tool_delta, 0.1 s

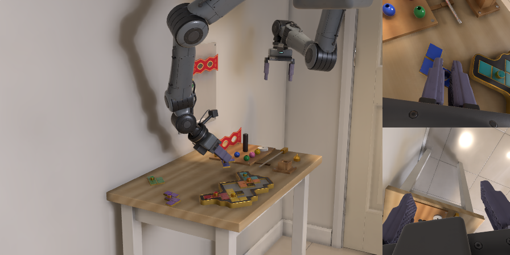R 370 327 2202, -6 100 -6, 100 6 1, 94. L 110 517 1673, 67 68 30, 41 0 -91, 13. Base. Camera 1333, 0 24 97, 100 1 0

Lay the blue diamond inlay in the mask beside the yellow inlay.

R500500500 L504502496502500498488 B500500500
